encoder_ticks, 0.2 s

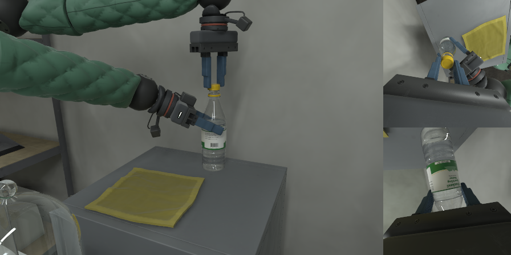R joints 53 -18 -71 30 -22 -49 90, 1014 275 118, 89 -7 -45, 8 100 0, 62. L joints 56 19 -38 55 41 -97 128, 1011 276 231, 0 0 -100, -93 -36 0, 30. Torso joints 871. Camera 815 -400 327, 19 94 -29, 98 -20 -2
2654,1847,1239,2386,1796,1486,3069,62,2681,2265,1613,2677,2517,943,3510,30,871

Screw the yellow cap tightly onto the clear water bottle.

2656,1843,1239,2378,1796,1488,3070,56,2680,2261,1611,2665,2515,949,3506,20,870
